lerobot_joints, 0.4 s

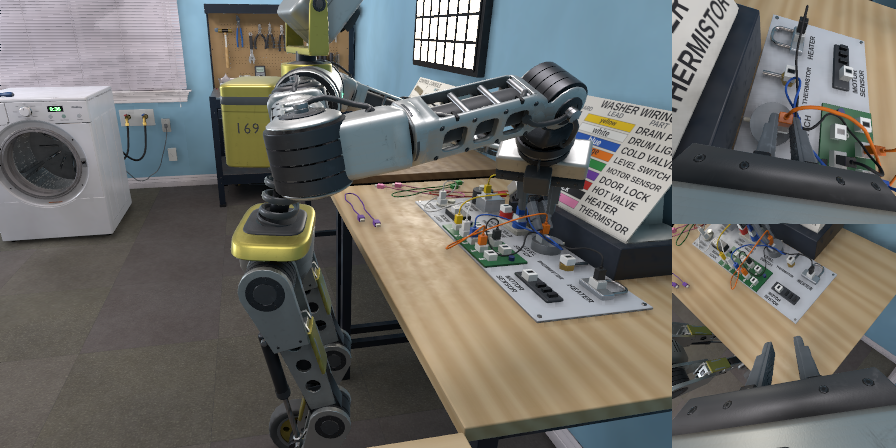R joints 99 86 -89 108 118 -73 -44, 414 -320 275, 26 52 -81, 90 -44 0, 28. L joints 68 22 -77 45 112 -58 -70, 609 88 68, 14 -65 -74, -98 -22 0, 17. Torso joints 456. Base. Camera 133 -990 515, -3 92 -39, 100 3 0
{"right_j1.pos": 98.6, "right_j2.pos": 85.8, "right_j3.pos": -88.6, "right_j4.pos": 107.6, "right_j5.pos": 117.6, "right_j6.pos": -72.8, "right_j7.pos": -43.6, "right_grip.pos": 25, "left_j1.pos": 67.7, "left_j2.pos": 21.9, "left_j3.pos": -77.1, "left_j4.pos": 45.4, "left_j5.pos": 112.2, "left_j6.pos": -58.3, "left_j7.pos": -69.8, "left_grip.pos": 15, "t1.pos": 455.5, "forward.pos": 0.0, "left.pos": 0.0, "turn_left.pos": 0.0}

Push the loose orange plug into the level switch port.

{"right_j1.pos": 98.5, "right_j2.pos": 85.4, "right_j3.pos": -88.6, "right_j4.pos": 107.1, "right_j5.pos": 117.6, "right_j6.pos": -72.9, "right_j7.pos": -43.8, "right_grip.pos": 25, "left_j1.pos": 67.4, "left_j2.pos": 19.3, "left_j3.pos": -77.6, "left_j4.pos": 41.7, "left_j5.pos": 111.3, "left_j6.pos": -58.5, "left_j7.pos": -70.5, "left_grip.pos": 0, "t1.pos": 454.9, "forward.pos": -0.1, "left.pos": 0.1, "turn_left.pos": 0.0}
